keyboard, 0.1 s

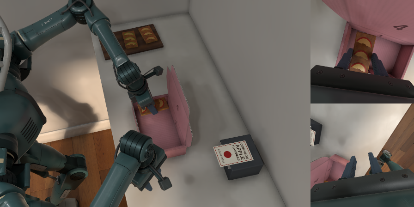R -15 880 393, 16 99 4, -60 13 -79, 34. L -21 972 724, 32 94 11, 31 1 -95, 50. Base. Camera 1932, -1 80 60, 100 1 0

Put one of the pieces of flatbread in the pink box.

L> d8 f1 s23 e1 x1
